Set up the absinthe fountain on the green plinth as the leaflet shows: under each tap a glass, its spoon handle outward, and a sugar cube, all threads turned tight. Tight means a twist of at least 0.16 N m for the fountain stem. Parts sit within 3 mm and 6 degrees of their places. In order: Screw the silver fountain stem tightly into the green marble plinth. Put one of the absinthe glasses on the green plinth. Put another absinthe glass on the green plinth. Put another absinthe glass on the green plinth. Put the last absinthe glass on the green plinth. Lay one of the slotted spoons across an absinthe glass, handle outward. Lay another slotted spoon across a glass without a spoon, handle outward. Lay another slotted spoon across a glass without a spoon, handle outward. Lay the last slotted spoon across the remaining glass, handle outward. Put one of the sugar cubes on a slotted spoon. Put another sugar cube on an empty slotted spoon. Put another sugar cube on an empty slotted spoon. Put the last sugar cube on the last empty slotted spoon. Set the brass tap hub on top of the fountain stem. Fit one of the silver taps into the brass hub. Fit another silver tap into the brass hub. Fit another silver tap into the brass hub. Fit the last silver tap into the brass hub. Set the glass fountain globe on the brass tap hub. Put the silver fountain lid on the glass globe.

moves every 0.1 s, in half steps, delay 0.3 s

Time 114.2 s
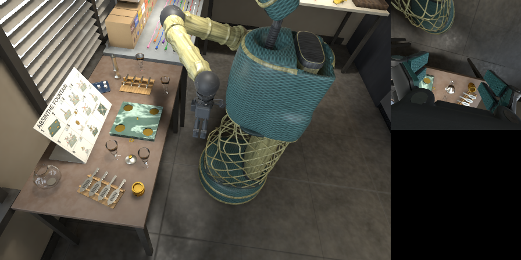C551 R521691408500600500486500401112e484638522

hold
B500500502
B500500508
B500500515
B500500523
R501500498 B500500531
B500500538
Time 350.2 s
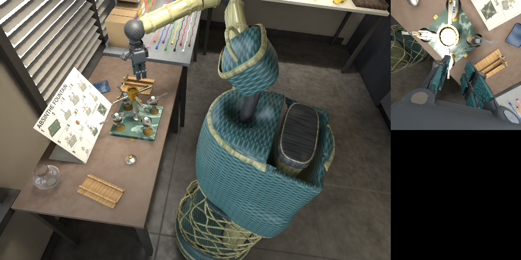C551 R442696495500600500467500594034e549615546

R453568575502574501500
R452570577502574501500
R452570577502574501500
R452570577502576501500
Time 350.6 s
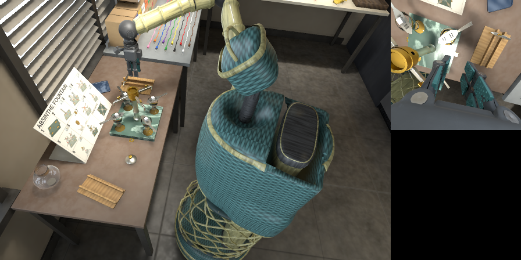C551 R432710512500600499523501597034e542618546

R453568575502574501500
R453568575502574501500
R453570575502574501500
R450570576501574503500
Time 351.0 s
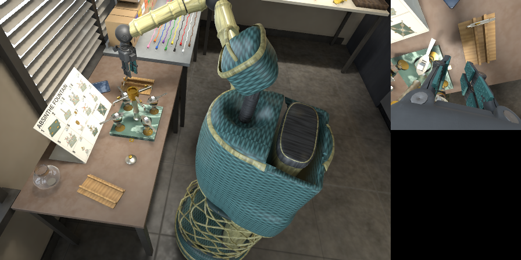C551 R422725529501600499571500570034e532621545

R453568575501572503500
R458560566502564501500
R465552556502554501500
R474538538502540501500
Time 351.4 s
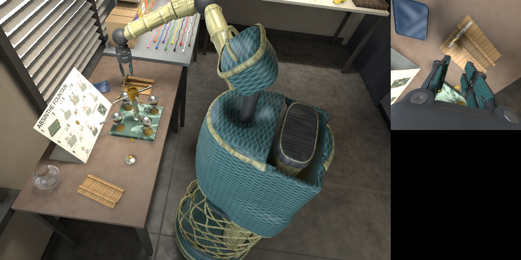C551 R412739545500600499598500522034e520628544

R486524524502526501500
R492512512502514501500
hold
hold
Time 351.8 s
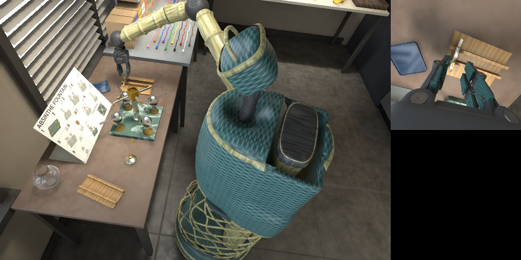C551 R406748555501600499600499491034e512634542

hold
hold
hold
hold
R501518503
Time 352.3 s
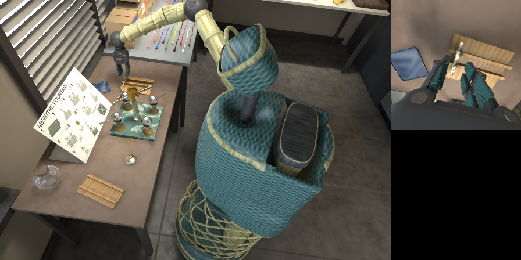C551 R406749555500600500599500488034e511634542

R500536504
R500548504
R500546504
R501536503
R500522500
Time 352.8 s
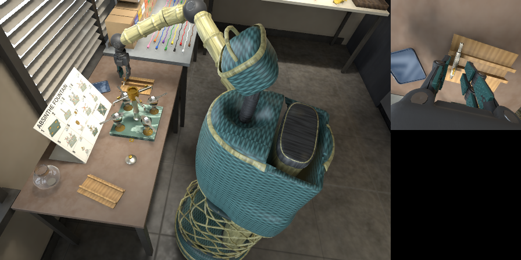C551 R406755556501600500599499489034e509638543

R498510499
hold
hold
hold
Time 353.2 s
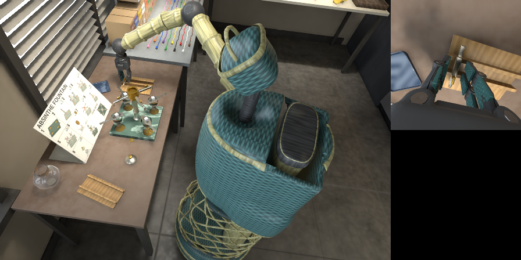C551 R406761557500600500599500489034e508641543

hold
hold
hold
R501500498500500500466
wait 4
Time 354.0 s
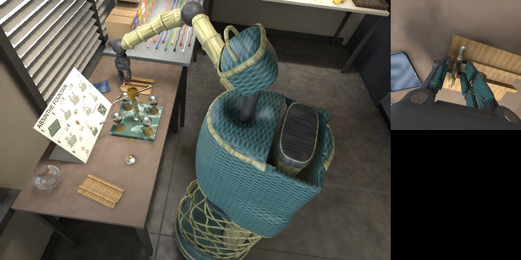C551 R406761557500600500599500489030e508641543

hold
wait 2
R502474496500496500500
R502448492500486500500
R505436476500458500500
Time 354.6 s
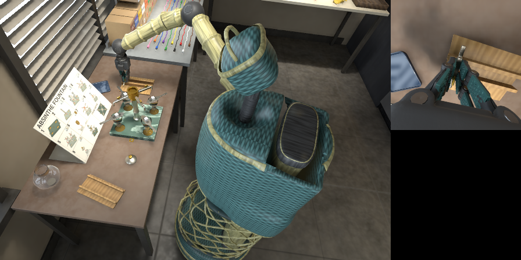C551 R406761557500600500599500489011e508641543

R512440459500432500500
R514452451500418500500
R515460449500412500500
R513466448500412500500
